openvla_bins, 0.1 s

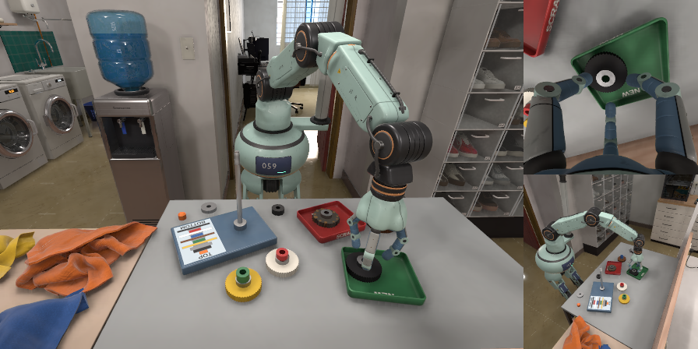R 234 170 579, -2 89 45, 49 40 -77, 55, tips 0 -38 147, 30 17 147, -30 17 147. Base. Camera 480, 0 -89 -46

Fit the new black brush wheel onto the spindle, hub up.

128 128 128 128 128 128 73 128 131 128 128 128 128 128 128 128 128 128 128
